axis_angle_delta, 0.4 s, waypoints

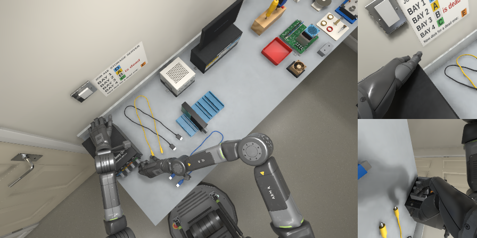R 521 58 57, 69 14 -71, -20 98 0, 40, tips 15 19 124, 23 74 125, 7 73 125, -10 40 66, -21 39 59. L 739 126 109, 30 -15 -94, -95 2 -31, 0, tips 65 -96 80, 23 -81 105, 5 -84 111, -13 -78 106, -32 -69 91. Base. Camera 420 -52 1069, 19 -12 -97, -54 -84 0

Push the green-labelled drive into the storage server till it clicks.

right position: 1.4 0.0 0.0; rotation: 0.01 -0.28 -0.96 0.7; gripper: 4.2; thumb: 0.0 0.0 -0.1; index: 0.0 0.1 0.0; middle: -0.2 0.3 0.2; ring: 0.0 0.0 -0.1; little: 0.0 0.0 0.0
left position: -0.6 -0.2 -0.1; rotation: 0.11 -0.44 -0.89 0.2; thumb: 0.0 0.0 0.0; index: 0.0 0.1 0.0; middle: 0.0 0.1 0.0; ring: 0.0 0.1 0.0; little: 0.0 0.2 0.0
base: 0.0 0.1 0.0
